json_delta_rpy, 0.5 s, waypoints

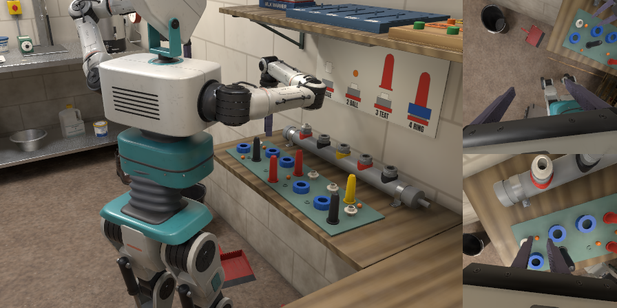R 526 -97 90, 0 -1 -100, -83 -56 0, 35. L 328 196 325, 0 0 -100, 0 -100 0, 128. Base. Camera -879 -827 718, 76 49 -42, 54 -84 -1

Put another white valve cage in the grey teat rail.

{"right": {"position": {"x": 11.6, "y": 52.8, "z": -31.0}, "rotation": {"roll": 0.3, "pitch": -0.1, "yaw": -11.7}}, "base": {"forward": -0.3, "left": 0.0, "turn_left": 0.0}}
